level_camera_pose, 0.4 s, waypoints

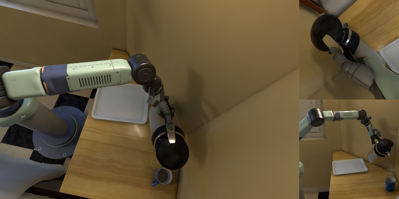R 178 591 214, 94 34 -5, -33 87 -37, 0, tips 96 68 73, 23 58 95, 5 49 88, -19 134 107, -24 37 54. Camera 983, 10 92 39, 99 -11 0
R545648304594534495467587463000t500500500i500500500m500500500r500500500l500500500

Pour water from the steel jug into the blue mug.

R545653294594534503467591475000t478517501i499495496m500494493r508506495
